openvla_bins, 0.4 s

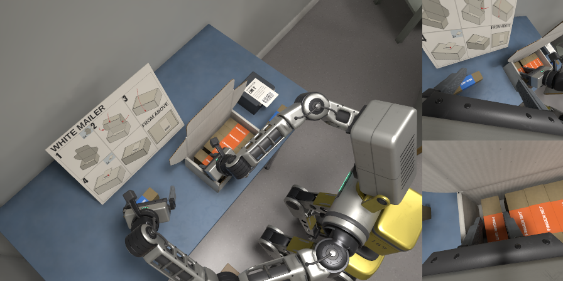R -13 76 1235, -46 -1 89, 65 -69 32, 46. L -172 158 1019, -3 -38 92, 98 -20 -5, 110. Base. Camera 1217, 3 -41 -91

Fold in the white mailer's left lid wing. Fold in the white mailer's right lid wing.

128 125 121 128 128 128 106 153 97 162 95 137 204 255 128 128 128
